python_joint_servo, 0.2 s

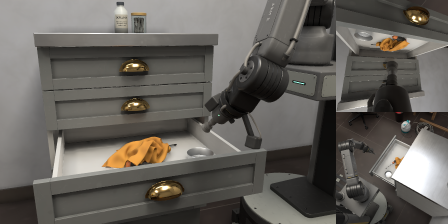R joints -44 61 -8 91 -44 56 132, 503 174 192, 23 -68 -69, 87 46 -16, 40. Torso joints 355. Camera 788 755 409, -30 -92 -27, -95 31 0
arm.servo_j([-0.772, 1.060, -0.143, 1.595, -0.771, 0.983, 2.304])
arm.gripper.move(0.040)
torso.move(0.355)

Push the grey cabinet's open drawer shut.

arm.servo_j([-0.825, 1.242, -0.147, 1.436, -0.749, 1.069, 2.345])
